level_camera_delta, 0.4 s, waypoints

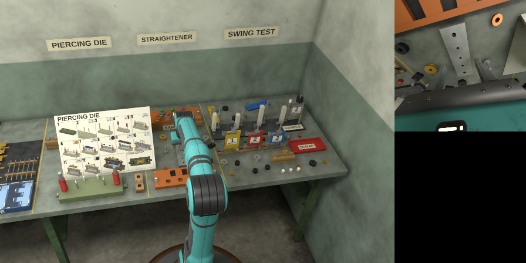R -31 1242 1260, -4 98 21, -98 0 -20, 66. Base. Camera 1300, 2 67 75, 100 -3 0

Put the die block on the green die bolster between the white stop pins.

R498535500 B500500500
